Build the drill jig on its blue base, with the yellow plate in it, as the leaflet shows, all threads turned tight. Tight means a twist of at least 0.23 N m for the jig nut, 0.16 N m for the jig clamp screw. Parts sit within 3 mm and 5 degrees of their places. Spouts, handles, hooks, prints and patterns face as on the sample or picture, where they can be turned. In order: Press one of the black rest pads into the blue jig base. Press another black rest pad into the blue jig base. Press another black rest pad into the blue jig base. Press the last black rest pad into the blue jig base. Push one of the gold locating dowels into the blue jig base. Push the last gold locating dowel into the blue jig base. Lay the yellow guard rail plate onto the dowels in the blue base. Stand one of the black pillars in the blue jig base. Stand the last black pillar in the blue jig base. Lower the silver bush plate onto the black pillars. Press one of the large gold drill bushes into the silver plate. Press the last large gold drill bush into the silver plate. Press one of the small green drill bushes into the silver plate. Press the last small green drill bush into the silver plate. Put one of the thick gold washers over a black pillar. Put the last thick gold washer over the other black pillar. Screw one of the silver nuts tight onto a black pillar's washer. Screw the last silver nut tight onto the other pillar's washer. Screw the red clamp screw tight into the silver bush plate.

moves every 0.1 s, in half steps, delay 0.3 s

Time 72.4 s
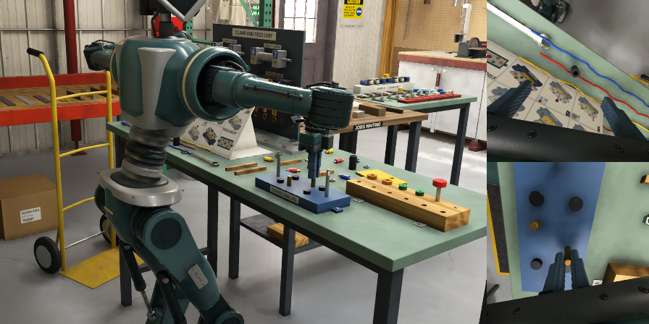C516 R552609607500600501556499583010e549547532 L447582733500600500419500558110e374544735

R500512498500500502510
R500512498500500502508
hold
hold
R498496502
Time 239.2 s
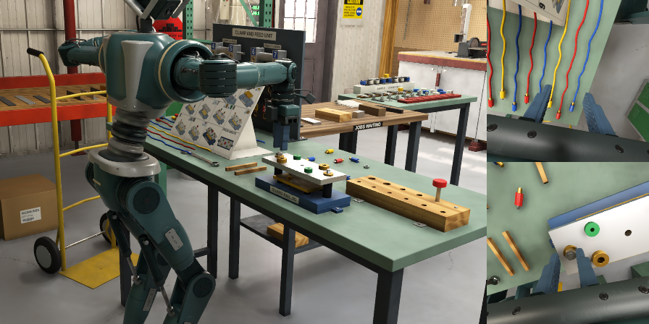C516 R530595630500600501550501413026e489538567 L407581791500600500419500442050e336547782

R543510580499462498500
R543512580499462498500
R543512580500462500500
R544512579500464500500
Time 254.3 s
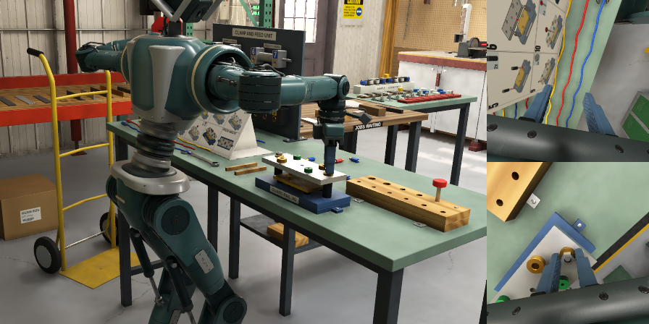C516 R559598588501600500511500401024e511539529 L434581755500600500419500442050e363548746

R500500500498386501500
R500500500498388501500e500502500
R500500500498388501500
R500500500498388501500
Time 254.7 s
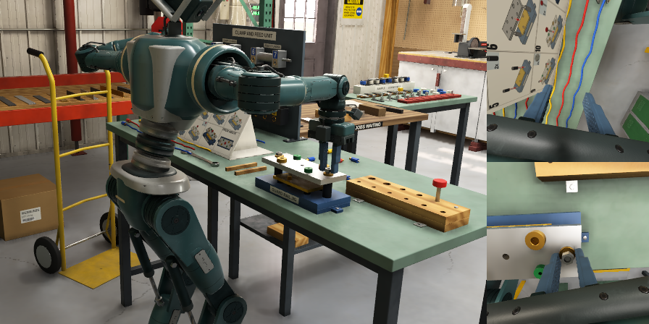C516 R558598588501600500579499439024e511540529 L434580755500600500419500442050e363547746

R500500500498388501500e500502500
R500500500498388501500
R500500500498386501500
R500500500499388503500e503504501
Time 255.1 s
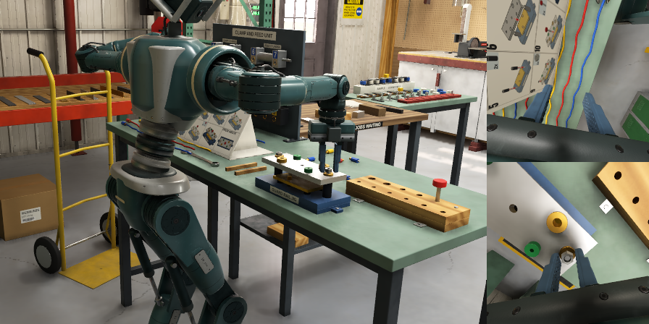C516 R559598588501600500599499515024e511539529 L434581755500600500419500442050e363548746

R500500500499388503500
R500500500498386501500
R500500500498388501500e499502498
R500500500498388501500
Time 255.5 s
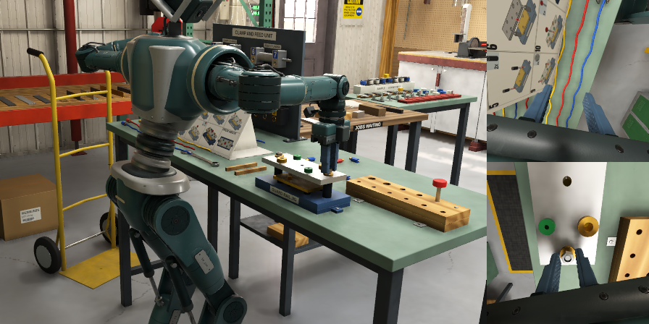C516 R558598588501600500558499581024e511540529 L434581755500600500419500442050e363548746

R501500502500412500500
R500500500500454500500
R500500500
hold
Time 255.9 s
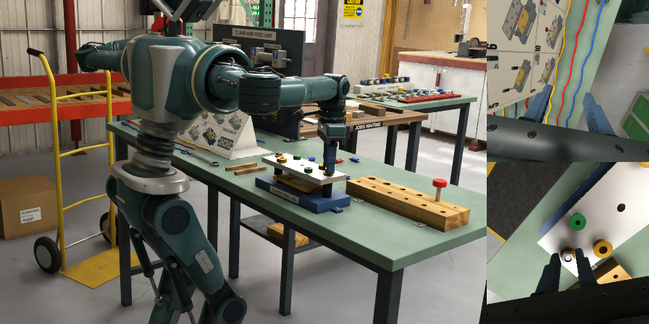C516 R558598588501600500481500598024e511540529 L434581755500600500419500442050e363547746

R500500500500500500476
R500500500
hold
hold
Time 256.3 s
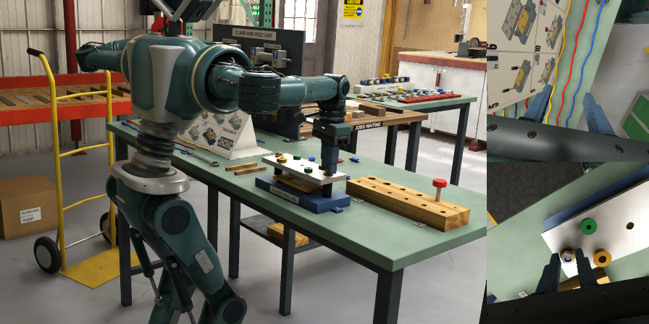C516 R559598588501600501462500592024e511540529 L434581755500600500419500442050e363547746

R500500500500526500500
R500500500500568500500e503502501
R500500500500600500500
R500500500502610499500e500504500
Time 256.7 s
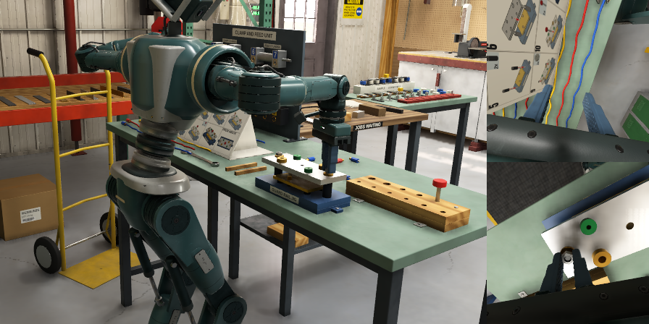C516 R558598588501600501461500592016e511540529 L434581755500600500419500442050e363547746

R500500500502612499500
R500500500502610499500
R500500500501612497500e497500499
R500500500503612497500
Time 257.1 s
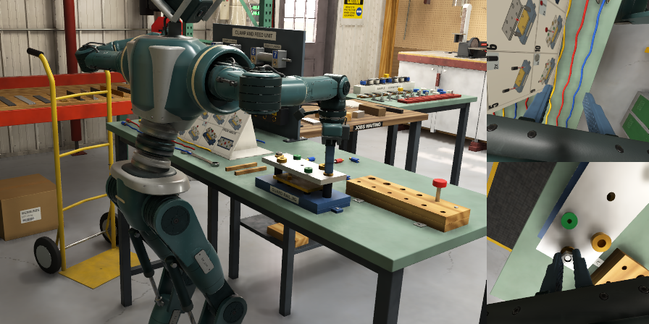C516 R558598588501600500522500598016e511540529 L434581755500600500419500442050e363547746

R500500500503612497500
R501500502502612499500e499500498
R501500502502614499500
R501500502503614497500e497504499
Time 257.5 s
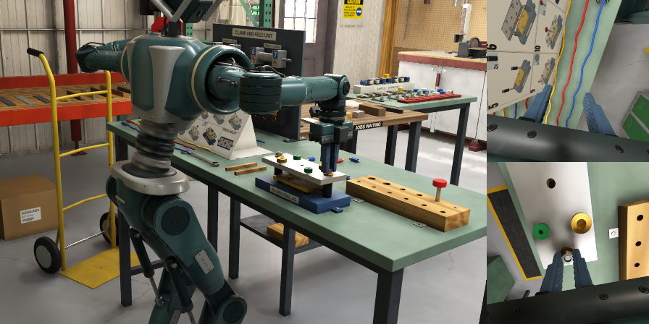C516 R558598588501600500585499553016e511540529 L434581755500600500419500442050e363548746

R503500501503612497500
R503500501503612497500
R503500501501612497500e500500500
R503500501501612497500
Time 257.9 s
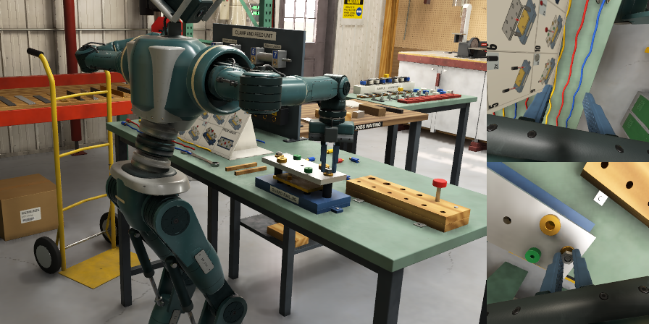C516 R558598588501600500597499475016e511540529 L434580755500600500419500442050e363547746

R503500501501612497500
R503500501501612497500e499504498
R503500501503614497500
R502500499503614497500
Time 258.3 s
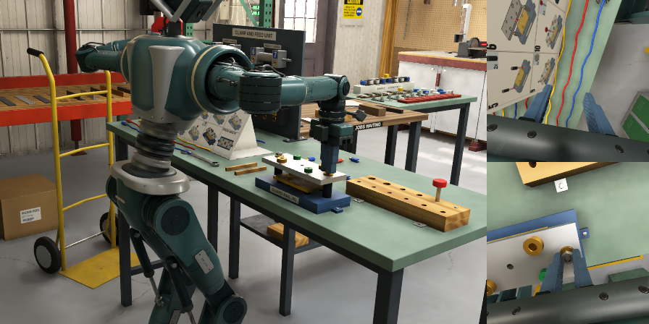C516 R558599588500600500549500413016e511540529 L434581755500600500419500442050e363548746

R502500499501612497500
R502500499502612499500e501500502
R502500499502614499500
R502500499501612497500
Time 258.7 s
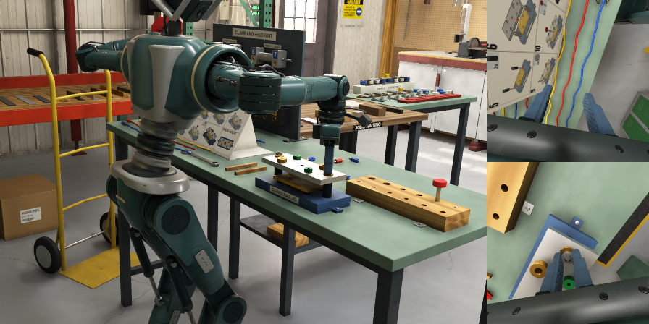C516 R558599588501600500471501404016e511539529 L434581755500600500419500442050e363547746

R502500499501612497500e501500502
R502500499501612497500
R502500499502590499500
R502500499502546499500
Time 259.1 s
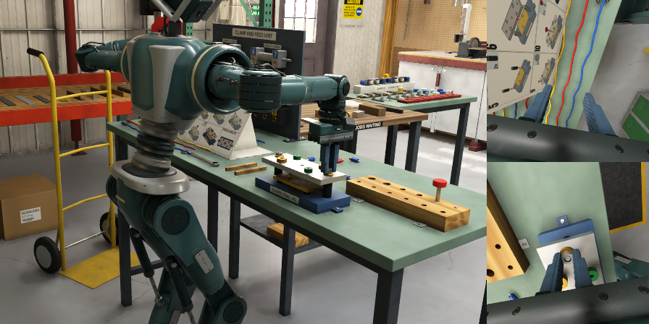C516 R558599588501600500411501455016e511539529 L434581755500600500419500442050e363547746

hold
R502500499499502498500
hold
hold
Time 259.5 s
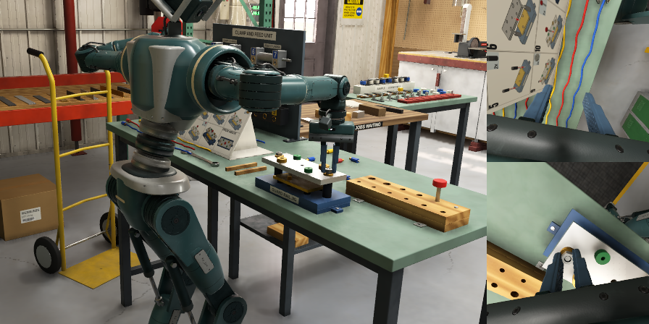C516 R558599588501600500401501513016e511539529 L434581755500600500419500442050e363547746

hold
R502500499500498500510
R502500499500498500508
hold
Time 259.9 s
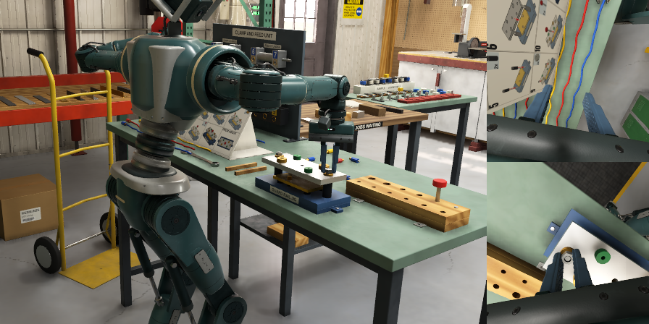C516 R558599588501600500401501514016e511539529 L434581755500600500419500442050e363547746

R500500500499500498500
R498500501499476498500e497504499
R499500498500434500500
R499500498498400501500e497508497
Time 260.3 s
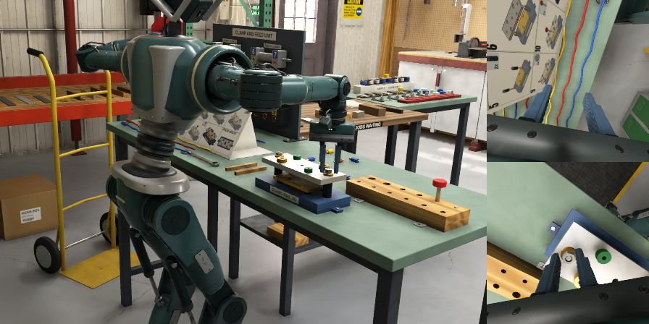C516 R559599588501600500401501513024e511539529 L434581755500600500419500442050e363547746

R500500500498390501500
R501500502498386501500
R500502500498388501500
R500500500498388501500e500504500
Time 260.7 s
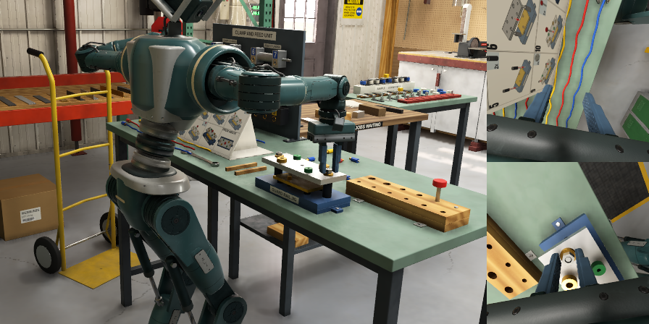C516 R559599588501600500407501464024e511539529 L434580755500600500419500442050e363547746

R500500500498388501500
R500500500498388501500
R500500500498388501500e500504500
R500500500498388501500
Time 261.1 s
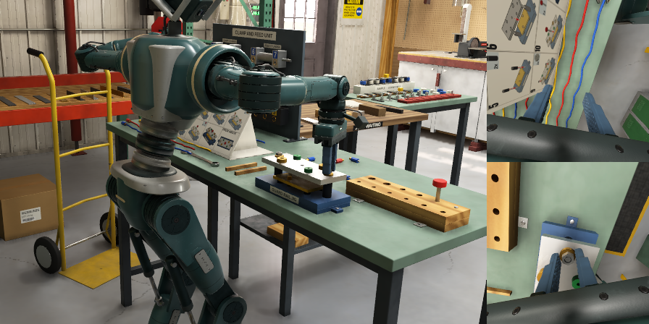C516 R559599588501600500462501408024e511539529 L434581755500600500419500442050e363547745

R500500500498388501500
R500500500499388503500e499502498
R500500500499388503500
R500500500498388501500
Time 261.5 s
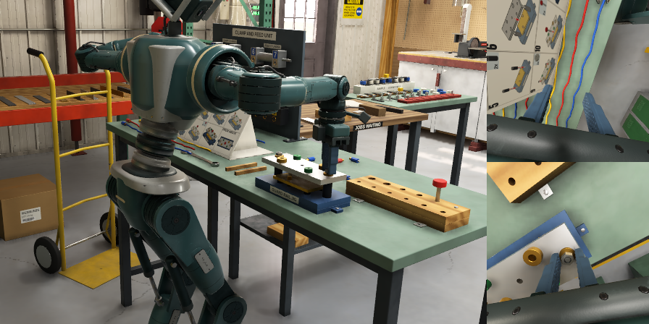C516 R559599588502600500540499408024e511540529 L434581755500600500419500442050e363547746

R500500500500386500500e498498501
R500500500498388501500
R500500500498390501500e499506498
R500500500498388501500
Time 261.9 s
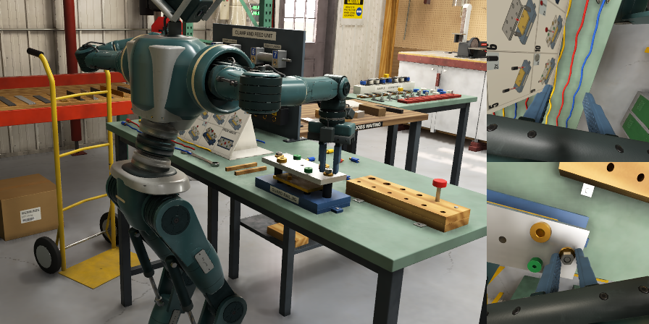C516 R559599588501600500594499466024e511540529 L434581755500600500419500442050e363547746

R500500500498386501500
R500500500498388501500e500500500
R500500500498388501500
R500500500498386501500
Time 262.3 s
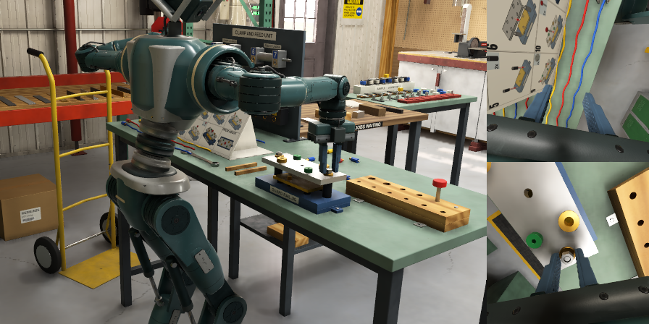C516 R559599588501600500590499543024e511540529 L434581755500600500419500442050e363547746

R500500500498386501500e500502500
R500500500499388503500
R500500500499388503500
R500500500498412501500e503504501
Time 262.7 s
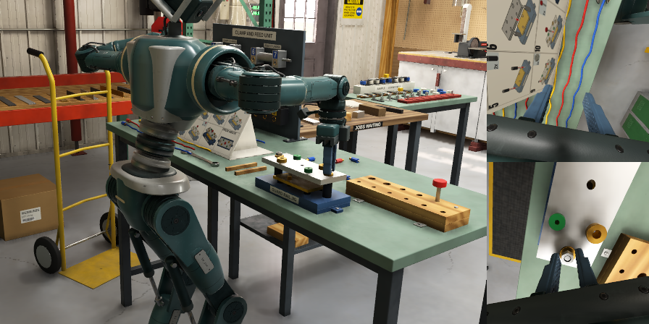C516 R559599588502600500530499595024e511539529 L434581755500600500419500442050e363548746

R500500500500454500500
hold
hold
R500500500500500500476
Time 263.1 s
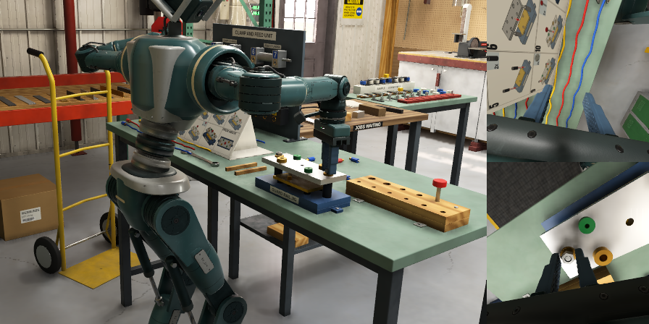C516 R559599588501600500464500593024e511540529 L434581755500600500419500442050e363548746

hold
hold
hold
R499500498500526500500
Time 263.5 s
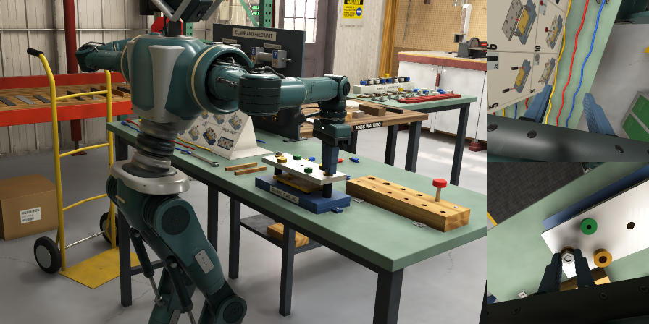C516 R559599588501600501461500592017e511540529 L434581755500600500419500442050e363547746

R499500498500568500500
R500500500500598500500
R500500500502610499500e500504500
R500500500501612497500
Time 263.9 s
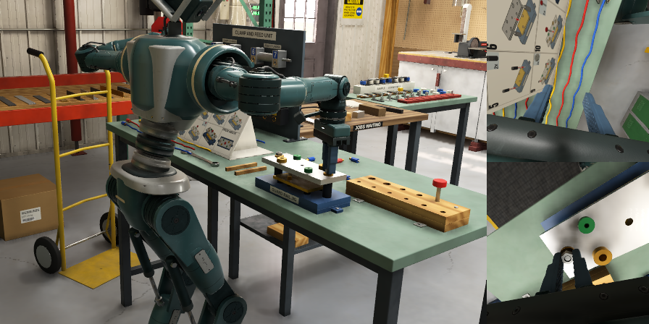C516 R559599588501600501473499596016e511540529 L434581755500600500419500442050e363547746

R500500500501614497500
R500500500502612499500
R500500500502614499500e500502500
R501500502502612499500
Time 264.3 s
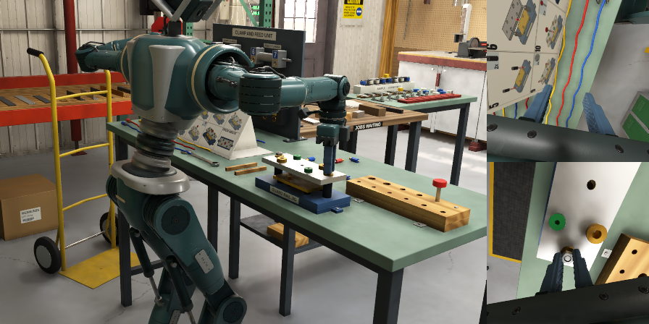C516 R559599588501600500549499587016e511540529 L434581755500600500419500442050e363547746

R501500502503612497500
R501500502503612497500e495502498
R501500502503612497500
R501500502503614497500
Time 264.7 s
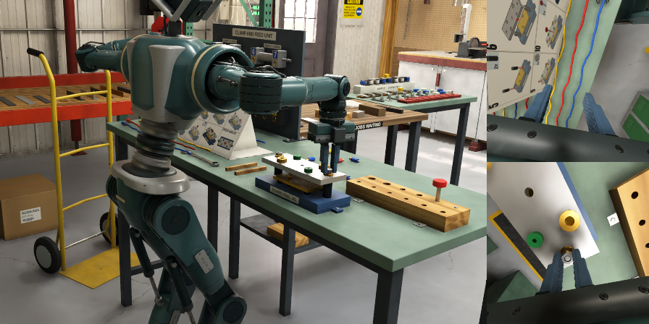C516 R558599588500600500597500525016e511540529 L434581755500600500419500442050e363547746

R503500501503612497500e498498501
R503500501501612497500
R503500501501612497500e499506498
R503500501503612497500
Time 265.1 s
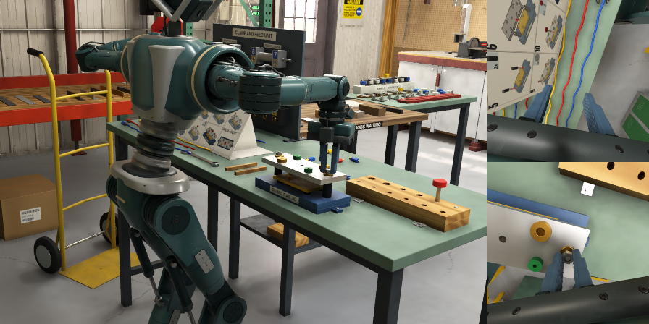C516 R558599588501600500585499447016e511539529 L434581755500600500419500442050e363547746

R503500501503612497500
R504500500501612497500
R504500500502612499500e499504498
R504500500501612497500
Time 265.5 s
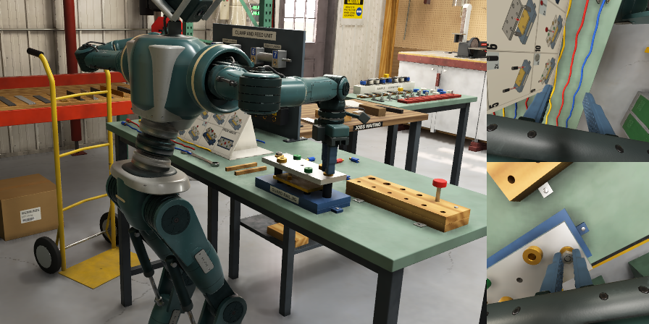C516 R558599588501600500521500402016e511540529 L434581755500600500419500442050e363547746

R504500498501612497500
R504500498501614497500
R504500498501614497500e497500499
R504500498501614497500
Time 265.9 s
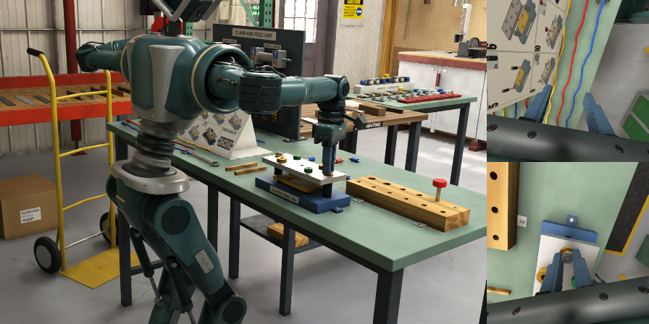C516 R558599588501600500444500417016e511540529 L434581755500600500419500442050e363547746

R504500498501612497500
R502500499501588497500e497500499
R501500497501544497500
hold
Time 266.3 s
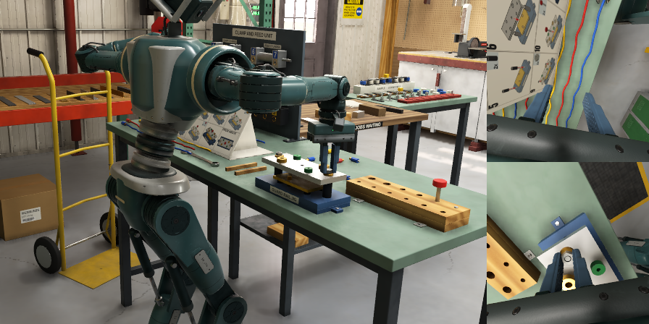C516 R558599588500600500401500483016e511539529 L434581755500600500419500442050e363548746

R501500497499502498500
hold
hold
R501500497499500498510
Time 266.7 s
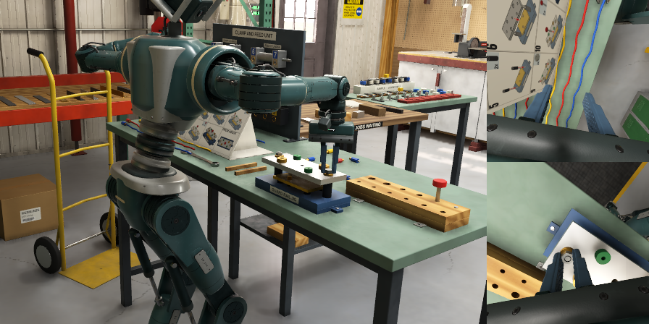C516 R558599588501600501401501513016e511539529 L434581755500600500419500442050e363548746

R501500497499500498508
hold
R500500500500498500500
R500500500500474500500
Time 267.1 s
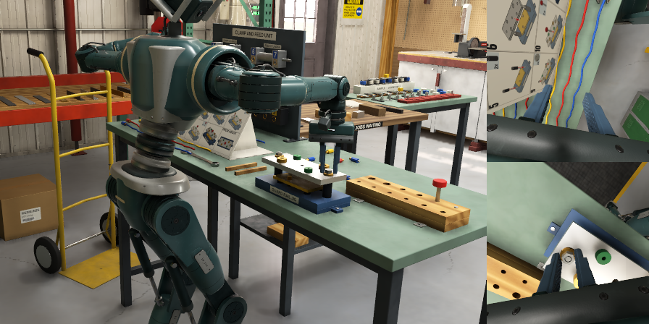C516 R559599588501600500401501514026e511539529 L434581755500600500419500442050e363548746

R500500500498432501500
R500500500498400501500e503506501
R501500502498390501500
R500500500498388501500
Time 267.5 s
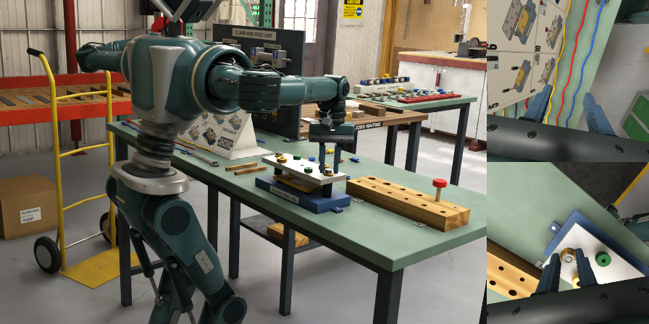C516 R559599588501600500400501501024e511539529 L434581755500600500419500442050e363548746

R500500500498386501500
R500500500498388501500e500504500
R500500500498388501500
R500500500498388501500
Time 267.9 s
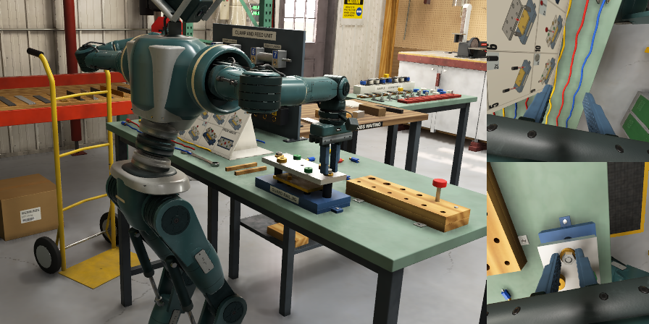C516 R559599588501600500429501430024e511539529 L434581755500600500419500442050e363547746

R500500500498388501500e500502500
R500500500498388501500
R500500500498386501500
R498500501499386503500e500500500
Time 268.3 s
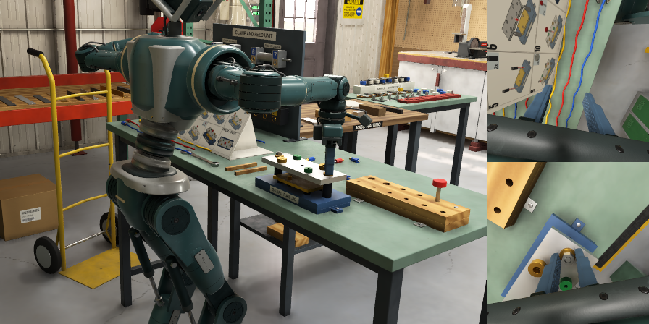C516 R559599588501600500501500400024e511539529 L434581755500600500419500442050e363547746

R498500501499388503500
R500500500498388501500
R502500499498388501500e498506496
R500500500498388501500
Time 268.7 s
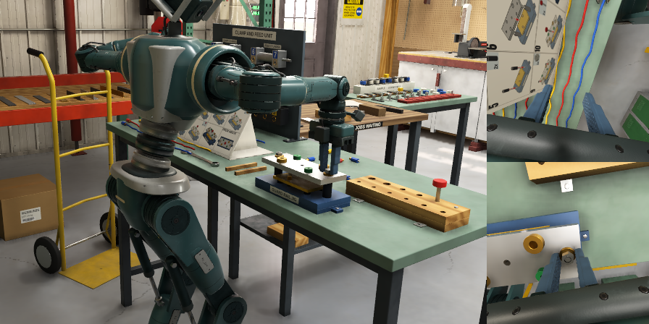C516 R558599588501600500573500432024e511539529 L434581755500600500419500442050e363547746

R500500500500388500500
R500502500498388501500
R500500500498388501500e500504500
R500500500498388501500
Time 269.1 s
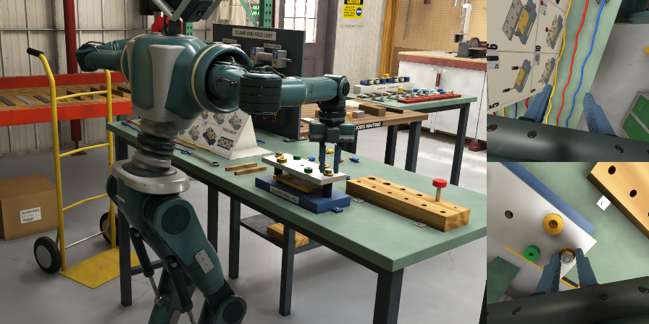C516 R559599588501600500600499505024e511540529 L434581755500600500419500442050e363547746

R500500500498388501500
R500500500498388501500e500500500
R500500500498388501500
R500500500498388501500
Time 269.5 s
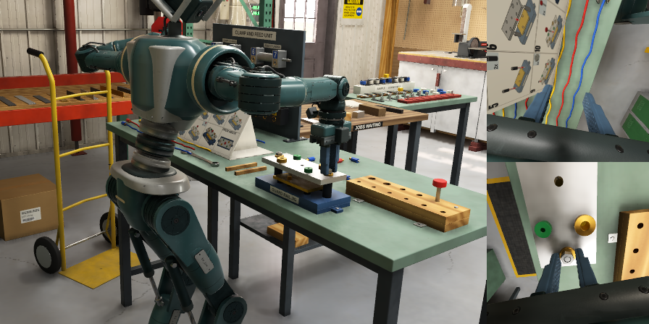C516 R559599588502600500565499576024e511540529 L434581755500600500419500442050e363548746

R500500500498388501500e499504498
R500500500498412501500
R500500500498456501500
hold
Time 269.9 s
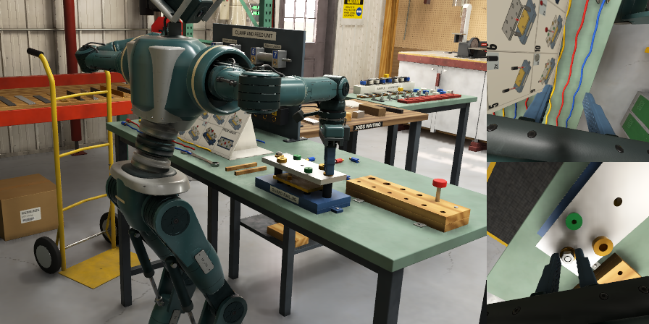C516 R558599588502600500490500600024e511539529 L434581755500600500419500442050e363548746

hold
R500500500500500500476
hold
hold
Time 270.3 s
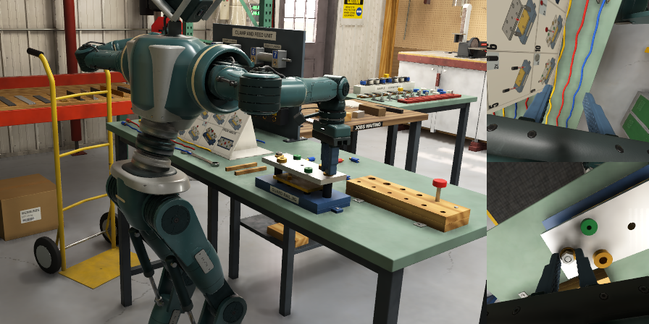C516 R559599588501600500462501592024e511540529 L434581755500600500419500442050e363547746

hold
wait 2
R500500500500524500500
R500500500502566499500
R500500500502600499500e500504500
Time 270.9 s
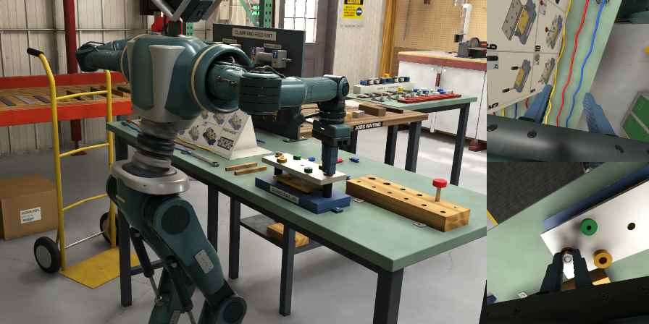C516 R558599588501600500462500592016e511540529 L434581755500600500419500442050e363547746

R500500500502612499500
R500500500502612499500
R500500500504612498500
R500500500504614498500e495502498
